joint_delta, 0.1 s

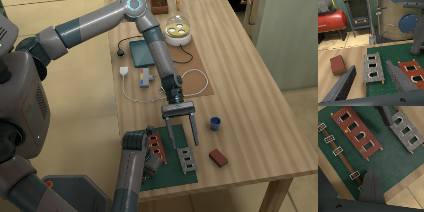R joints 64 37 -65 126 -110 95 25, 518 -104 19, 15 21 -97, 83 -56 0, 0. L joints 107 27 -141 99 52 20 -142, 652 2 45, 18 -85 -50, -98 -21 0, 79. Torso joints 627. Camera 578 -848 1155, -2 69 -72, 100 0 -3

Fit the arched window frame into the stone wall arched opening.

R506499503501508505502521
